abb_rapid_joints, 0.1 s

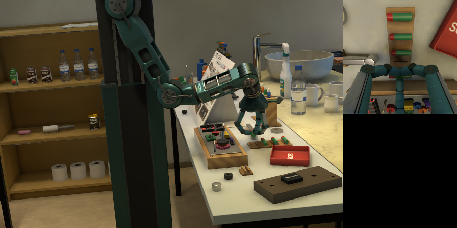R joints -77 19 92 38 -94 116, 110 427 862, 0 0 -100, 86 -51 0, 8, tips 0 -8 135, 7 4 136, -19 11 137. Torso joints 713. Base. Camera 1620 58 1373, -96 5 -26, 7 100 -7
MoveAbsJ [-76.9,18.6,91.5,38.1,-94.3,116.2], vmax, fine, tool0;
g_MoveTo 8.3;
Set_thumb [0.0,-7.5,135.4];
Set_index [6.6,3.8,136.3];
Set_middle [-19.3,11.1,137.0];
Set_torso [713.5];
Set_base [0.0,0.0,0.0];

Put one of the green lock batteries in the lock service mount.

MoveAbsJ [-78.5,15.4,105.1,38.2,-101.3,124.1], vmax, fine, tool0;
g_MoveTo 0.0;
Set_thumb [0.0,-3.8,132.7];
Set_index [0.9,0.3,131.6];
Set_middle [-10.6,6.0,132.2];
